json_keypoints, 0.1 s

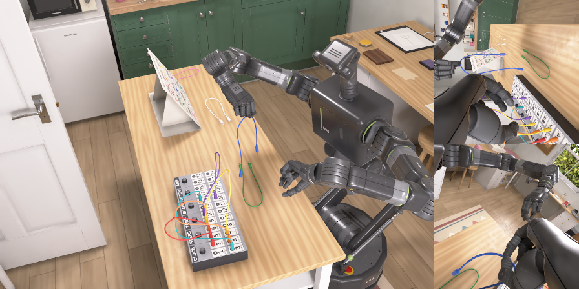R 461 -74 345, -7 13 -99, -15 98 14, 0, tips 17 39 107, 19 51 108, 7 45 63, -10 43 56, -22 42 51. L 513 225 272, 56 -32 -77, 50 86 0, 24, tips 15 -27 124, 24 -67 125, 6 -67 125, -9 -40 66, -21 -39 60. Base. Camera 1099 955 1213, -35 -70 -63, -87 49 -6
{"right": {"points": [470.0, -88.8, 464.0, 462.9, -83.3, 344.0, 459.8, -63.7, 346.7], "thumb": [17.4, 39.4, 106.8], "index": [19.2, 51.1, 108.0], "middle": [6.9, 44.5, 63.3], "ring": [-10.2, 42.6, 55.5], "little": [-21.9, 42.1, 50.8]}, "left": {"points": [445.9, 263.7, 363.9, 523.7, 244.1, 271.9, 501.4, 205.8, 272.0], "thumb": [15.1, -27.2, 124.1], "index": [24.0, -66.5, 125.3], "middle": [6.4, -66.5, 125.3], "ring": [-9.5, -40.2, 66.5], "little": [-21.3, -38.8, 59.7]}, "base": [0.0, 0.0, 0.000]}

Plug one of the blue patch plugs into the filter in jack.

{"right": {"points": [470.2, -89.2, 462.9, 463.8, -84.8, 342.8, 464.2, -64.9, 345.2], "thumb": [21.1, 60.8, 91.6], "index": [24.1, 32.1, 92.1], "middle": [6.9, 44.6, 63.2], "ring": [-10.7, 42.1, 56.1], "little": [-21.5, 42.1, 50.7]}, "left": {"points": [446.0, 264.0, 363.8, 523.7, 244.2, 271.8, 501.5, 205.9, 271.9], "thumb": [15.0, -26.5, 124.5], "index": [24.0, -66.3, 125.3], "middle": [6.4, -66.2, 125.1], "ring": [-9.5, -40.2, 66.0], "little": [-21.1, -38.8, 59.5]}}
